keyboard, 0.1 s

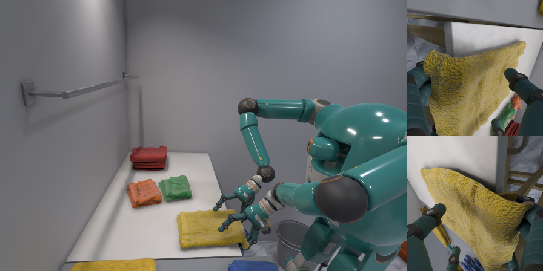R 123 560 763, -66 72 -24, 73 68 3, 85, tips 0 -52 146, 12 51 147, -12 51 147. L 136 557 644, -68 72 -9, -72 -69 -8, 85, tips 0 52 145, 12 -50 146, -12 -50 146. Base. Camera 1356, 2 29 96, 100 -6 0

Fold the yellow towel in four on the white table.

R> d1 r5 L> r4
